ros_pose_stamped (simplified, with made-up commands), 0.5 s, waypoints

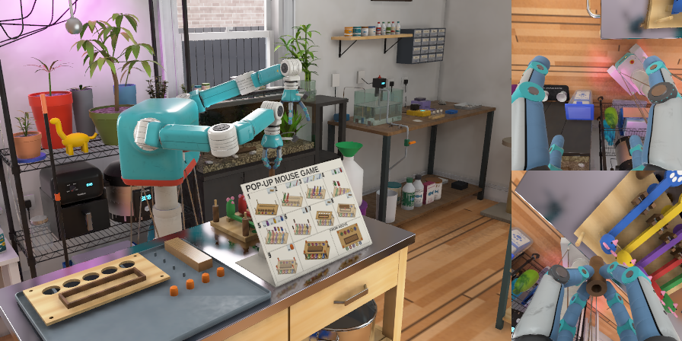R 478 -154 1091, 0 0 -100, -68 -73 0, 15, tips 0 -14 123, 13 0 123, 0 15 123, -15 0 122. L 542 94 1226, 0 0 -100, 0 -100 0, 126, tips 0 73 123, 73 0 123, 0 -73 123, -73 0 123. Base. Camera 601 -1956 1625, -10 95 -29, 100 10 -2
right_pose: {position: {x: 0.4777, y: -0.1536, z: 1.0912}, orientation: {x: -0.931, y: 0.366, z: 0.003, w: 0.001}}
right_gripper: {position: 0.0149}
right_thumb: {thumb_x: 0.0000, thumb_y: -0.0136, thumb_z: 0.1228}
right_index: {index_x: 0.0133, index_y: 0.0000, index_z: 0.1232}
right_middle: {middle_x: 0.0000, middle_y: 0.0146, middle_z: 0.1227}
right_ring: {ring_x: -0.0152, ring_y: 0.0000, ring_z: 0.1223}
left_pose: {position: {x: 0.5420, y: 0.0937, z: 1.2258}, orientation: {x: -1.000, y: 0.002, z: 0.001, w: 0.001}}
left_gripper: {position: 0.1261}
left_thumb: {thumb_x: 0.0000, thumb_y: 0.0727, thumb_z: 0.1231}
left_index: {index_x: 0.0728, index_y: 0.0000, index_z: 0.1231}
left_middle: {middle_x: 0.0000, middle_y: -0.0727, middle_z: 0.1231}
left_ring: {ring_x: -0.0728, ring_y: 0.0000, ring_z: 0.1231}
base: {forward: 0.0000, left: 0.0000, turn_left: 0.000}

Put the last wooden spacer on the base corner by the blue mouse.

right_pose: {position: {x: 0.4942, y: -0.1201, z: 1.0816}, orientation: {x: -0.931, y: 0.366, z: 0.001, w: 0.003}}
right_gripper: {position: 0.0002}
right_thumb: {thumb_x: 0.0000, thumb_y: 0.0003, thumb_z: 0.1149}
right_index: {index_x: -0.0066, index_y: 0.0000, index_z: 0.1112}
right_middle: {middle_x: -0.0020, middle_y: -0.0054, middle_z: 0.1111}
right_ring: {ring_x: 0.0008, ring_y: 0.0000, ring_z: 0.1143}
left_pose: {position: {x: 0.5419, y: 0.0937, z: 1.2258}, orientation: {x: -1.000, y: 0.002, z: 0.001, w: 0.000}}
